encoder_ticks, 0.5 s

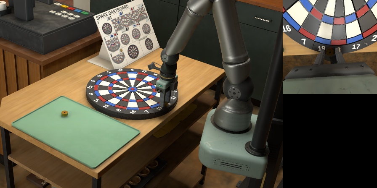R joints 12 15 -6 142 4 22 -4, 333 -95 53, 0 0 -100, -30 -95 0, 35. Torso joints 488. Base. Camera 75 1518 1029, 19 -84 -50, -96 -26 7
2184,2223,1976,3669,2094,2301,1997,35,488,0,0,2048

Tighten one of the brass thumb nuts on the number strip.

2360,2223,2163,3670,1967,2300,1363,35,488,0,0,2048
